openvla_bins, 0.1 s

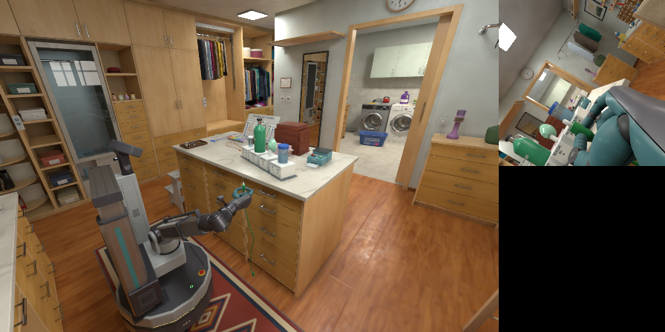R -30 106 1022, -3 -57 82, 100 -3 2, 0, tips 18 37 104, 19 60 103, 7 32 70, -8 29 64, -17 31 56. Base. Camera 1475, -3 -92 -39

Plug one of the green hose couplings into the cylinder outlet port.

128 126 127 128 128 128 0 128 125 131 127 131 131 128 128 127 128 127 127 128 128 128 128 128 128
